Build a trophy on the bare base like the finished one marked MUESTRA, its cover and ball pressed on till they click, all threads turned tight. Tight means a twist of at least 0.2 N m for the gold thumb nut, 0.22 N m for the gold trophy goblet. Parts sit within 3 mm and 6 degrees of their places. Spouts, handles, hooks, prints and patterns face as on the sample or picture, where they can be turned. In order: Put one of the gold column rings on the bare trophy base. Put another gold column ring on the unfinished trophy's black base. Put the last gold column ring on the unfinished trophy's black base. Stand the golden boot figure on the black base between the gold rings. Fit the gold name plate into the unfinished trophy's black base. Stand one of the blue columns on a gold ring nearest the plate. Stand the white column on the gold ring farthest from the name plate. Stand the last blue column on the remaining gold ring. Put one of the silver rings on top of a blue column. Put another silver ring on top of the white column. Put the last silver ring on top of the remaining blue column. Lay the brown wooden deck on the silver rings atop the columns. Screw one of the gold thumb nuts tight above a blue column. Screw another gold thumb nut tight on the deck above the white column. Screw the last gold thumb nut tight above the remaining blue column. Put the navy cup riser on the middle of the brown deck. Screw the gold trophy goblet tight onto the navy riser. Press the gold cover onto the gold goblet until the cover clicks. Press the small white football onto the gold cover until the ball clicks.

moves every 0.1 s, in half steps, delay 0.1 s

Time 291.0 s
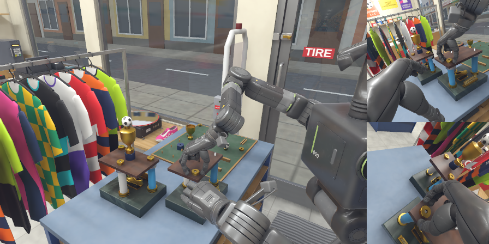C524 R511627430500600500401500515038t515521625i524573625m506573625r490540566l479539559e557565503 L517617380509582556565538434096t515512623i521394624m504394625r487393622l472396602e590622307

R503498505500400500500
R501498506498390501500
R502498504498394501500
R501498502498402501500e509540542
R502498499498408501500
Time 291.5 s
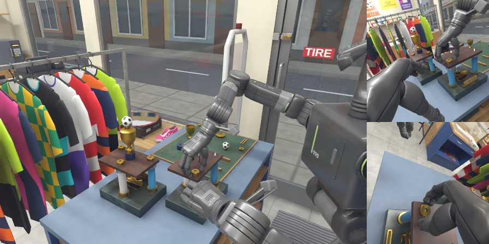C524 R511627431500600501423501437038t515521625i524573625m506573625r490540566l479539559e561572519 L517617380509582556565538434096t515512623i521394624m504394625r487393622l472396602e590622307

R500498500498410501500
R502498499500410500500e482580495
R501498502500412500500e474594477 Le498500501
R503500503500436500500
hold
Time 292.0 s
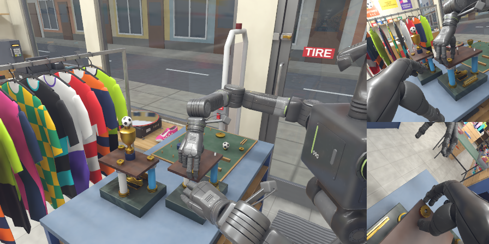C524 R510626431500600500481500402038t515521625i524573625m506573625r490540566l479539559e557589517 L517617380509582556565538434096t515512623i521394624m504394625r487393622l472396602e590622307

hold
hold
R503496503498500501500
hold
R501498502
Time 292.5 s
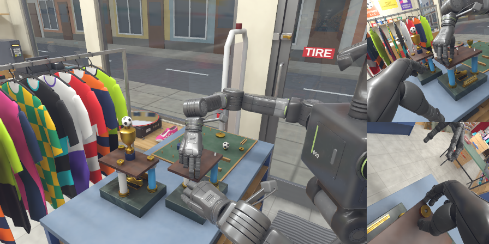C524 R511626431500600500484500401038t515521625i524573625m506573625r490540566l479539559e557589517 L517617380509582556565538434096t515512623i521394624m504394625r487393622l472396602e590622307

Rt500506500i500495500m500495500
Rt500512500i500490500m500489500
Rt500508500m500491500
Rt500507498i500497499m500497499r500500499
Rt501513495i499496498m500496497r500500497l500500498
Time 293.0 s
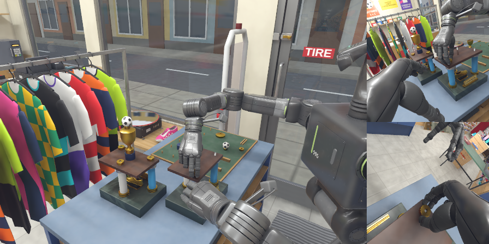C524 R511626431500600500484499401022t515528625i524565625m506565625r490540566l479539559e557589517 L517617380509582556565538434096t515512623i521394624m504394625r487393622l472396602e590622307

Rt502521492i499492497m500492496
Rt502521493i499491498r500500497l500500497
Rm499491497r500500497
Rr500500497l501501498
Ri498491497m500492497r500500497l501501498
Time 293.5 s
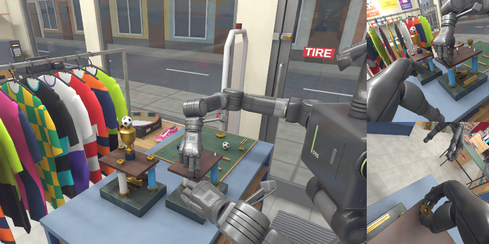C524 R511627431500600499484499401018t516531624i524564625m505563624r490540561l479540555e557590517 L517617380509582556565538434096t515512623i521394624m504394625r487393622l472396602e590622307

Rr500501497l500501498
hold
Rr500501497l500500498
hold
Rr500501498l500501498
hold
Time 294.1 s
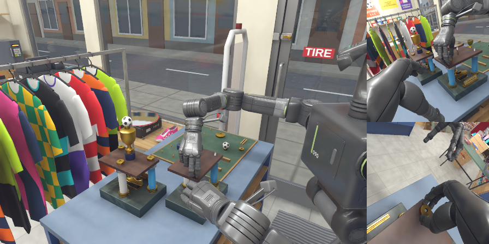C524 R511627431500600499484499401018t516530624i523564625m506563624r490542557l478541552e557589517 L517617380509582556565538434096t515512623i521394624m504394625r487393622l472396602e590622307

R503496501502508499500
R503496501500522500500
R503496501500534500500
R503496501500540500500
R502496499500542500500
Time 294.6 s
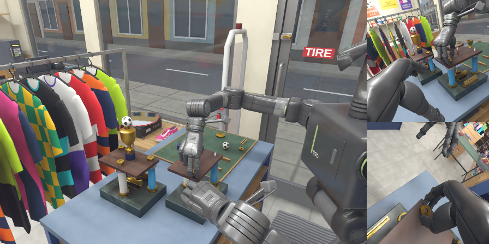C524 R511627431500600500466500406018t514531624i524564625m506564624r490542556l478542551e558587519 L517617380509582556565538434096t515512623i521394624m504394625r487393622l472396602e590622307

R502498499501542502500
R502496499501540502500
R500496500500540500500
R500496500500542500500
R500496500500542500500
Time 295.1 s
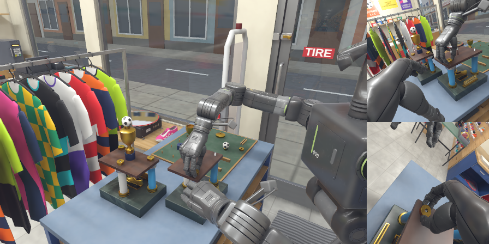C524 R511627431500600500437500423018t513530624i524564625m506564624r490542556l478542551e560583520 L517617380509582556565538434096t515512623i521394624m504394625r487393622l472396602e590622307

R500496500501542502500
R500496500500542500500t506521493r499501499
R500496500500542500500
R500496500500542500500
R500496500501542502500e493482481
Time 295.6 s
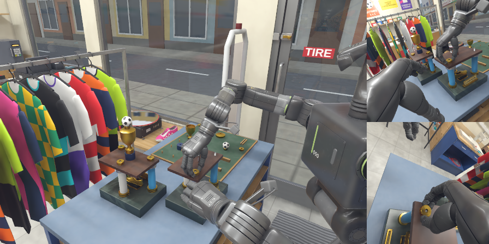C524 R511627431500600500414500449018t513530624i523563625m506564624r490543556l478542551e559580518 L517617380509582556565538434096t515512623i521394624m504394625r487393622l472396602e590622307

R500496500501542502500
R500496500501542502500
R500496500500544500500t509521493
R500496500500544500500e490484469
R500496500500542500500
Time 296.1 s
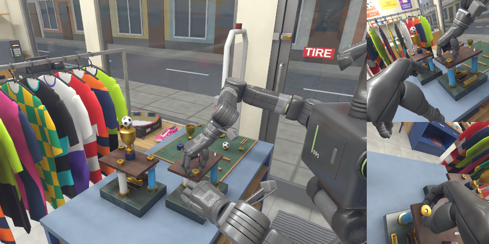C524 R511627431500600499402500481017t511531624i523563624m506563624r489543556l478542551e557577512 L517617380509582556565538434096t515512623i521394624m504394625r487393622l472396602e590622307

R499496498502542499500t511521493
R499496498502542499500
R499496498502542499500
R499496498500542500500t513522493e490488460
R499496498500544500500
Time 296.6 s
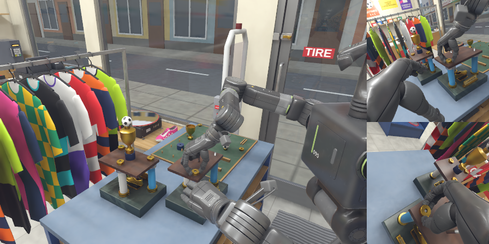C524 R511627431500600500401500515017t510531624i523563624m507563624r489543556l478542551e555575504 L517617380509582556565538434096t515512623i521394624m504394625r487393622l472396602e590622307

R499496498501544502500
R499496498500542500500t515522492
R499496498500542500500
R499496498500542500500
R499496498502544499500
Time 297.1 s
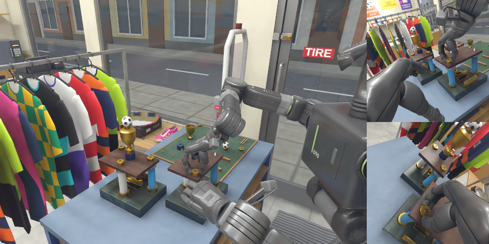C524 R511627431500600500412500547017t510531624i524563624m507563624r489543556l478542551e553574496 L517617380509582556565538434096t515512623i521394624m504394625r487393622l472396602e590622307

R498496496502544499500e497490455
R498498496500544500500e501478453
R497496499500536500500
R497496499500522500500t519521492i498491497m499493497
Re500494487
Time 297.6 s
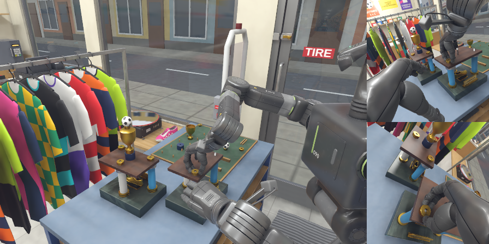C524 R511627431500600500429500571016t508532623i524563624m506563624r489543556l478542551e552571488 L518617380509582556565538434096t515512623i521394624m504394625r487393622l472396602e590622307

R497496499500504500500
hold
hold
R497496499500516500500e502488481
R497496499500532500500e505480467
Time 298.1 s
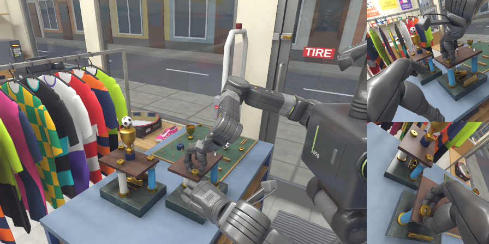C524 R511627431500600500431500573016t508532623i524563624m505562624r489543556l478542551e553570487 L518617380509582556565538434096t515512623i521394624m504394625r487393622l472396602e590622307

R496496500500542500500i497490497m500495498e507476457
R496496500499542498500e506480455
R496496500499530498500
hold
hold
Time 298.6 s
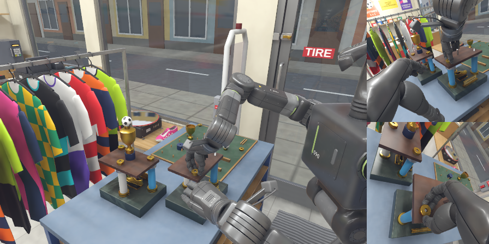C524 R511627430500600500452500588016t508532623i524563625m505562624r489543556l478542551e554566480 L518617380509582556565538434096t515512623i521394624m504394625r487393622l472396602e590622307

R496496502500520500500e502496481
R496496502500536500500e506488466
R496496502500544500500
R495496503500546500500
R496496502498546501500e489540476
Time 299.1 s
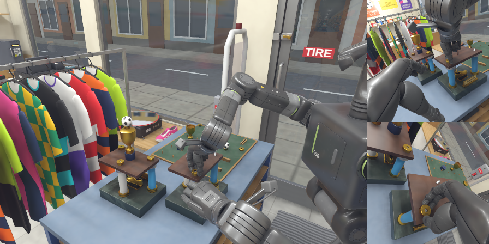C524 R511627430499600500474500596017t512532623i524563625m505564624r489543556l478542551e554566474 L518617380509582556565538434096t515512623i521394624m504394625r487393622l472396602e590622307

R498498505499546498500
R501498506499546498500t510520493m500491497e496522469
R504498505500542500500t499510497i499494498e507494464
R509496500500526500500t489503500i500498499m501494498
R510496498500512500500t489504500i500498500m501493498
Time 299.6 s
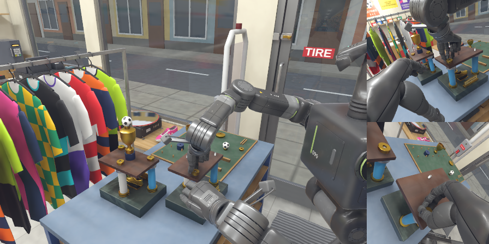C524 R509627431499600500508500600002t527544620i523558623m505563624r489543556l478542551e554569468 L517617380509582556565538434096t515512623i521394624m504394625r487393622l472396602e590622307

Rt490507498i500496499m501492497
Rt491508496
Rt491510496i499493498m500489496
Rt491506498i499496499m500490497r500500501
Rt492494502i500504500m500498499r501498503l500500502
Rt490481504i501513501m500507500r500498506l501497505
Rt489477503i501515501m500510500r500498509l501497507
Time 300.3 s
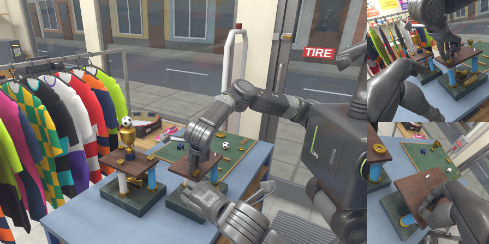C524 R509626431499600500509500600005t527542621i523560624m506564625r490541558l478542552e554569468 L517617380509582556565538434096t515512623i521394624m504394625r487393622l472396602e590622307

Rt487478502i500511501m501510500
Rt492487501m500505501r500500504l500500504
R503490505t498497500m500501500
R500474504t501502500e507480492
R500446504e518456487
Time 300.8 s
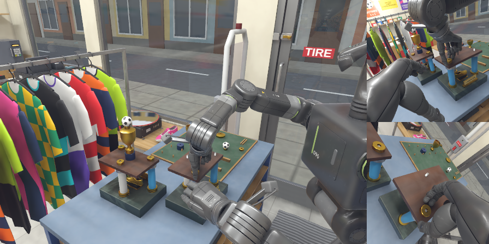C524 R510625431500600500509500600041t514518624i523574625m506574625r490540566l478539560e554568467 L517617380509582556565538434096t515512623i521394624m504394625r487393622l472396602e590622307

R503416503e530434479
R509406520500492500500e530430504
R518414549500482500500
R524452579499472498500e523434588
R527496602499464498500e525444612
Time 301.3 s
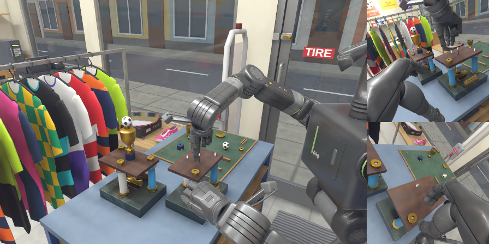C524 R512607436499600500501500600039t515520624i523574625m506574625r490540566l478539560e561551475 L518617379509582556565538434096t515512623i521394624m504394625r487393622l472396602e590622307

R531530609500460500500
R534544612500458500500
R534544608500458500500
R534546608502460499500
R534546608502460499500
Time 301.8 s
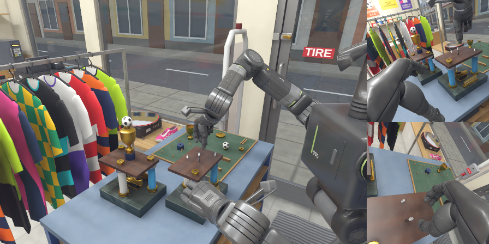C524 R519615462500600500468500595039t515520624i523574625m506574625r490540566l478539560e567547506 L517617380509582556565538434096t515512623i521394624m504394625r487393622l472396602e590622307

R532546608500460500500
R535546609500460500500
R536544607500460500500
R541546607500458500500e580570630
R543546603500458500500e592598632
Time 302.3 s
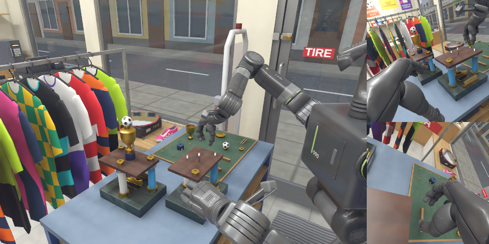C524 R527627488500600500438500578038t515520624i523574625m506574625r490540566l478539560e582557537 L517617380509582556565538434096t515512623i521394624m504394625r487393622l472396602e590622307

R551546602500460500500e610616623
R557544599500462500500e627624604
R564546596500462500500e651626589
R567544592500462500500e666622564
R573542587502462499500e679620539
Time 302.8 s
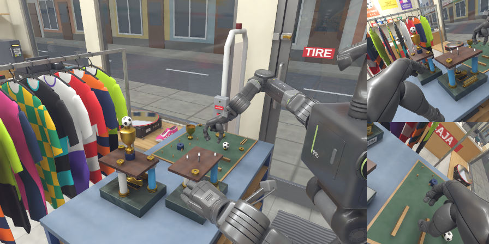C524 R540638512500600499415500553038t515520624i523574625m506574625r490540566l478539560e615586562 L517617380509582556565538434096t515512623i521394624m504394625r487393622l472396602e590622307

R581542584502462499500e685618509
R586540577500464500500e686606482
R591540573500466500500e679590459
R594538569500466500500e666570441
R593536567502466499500e651552430
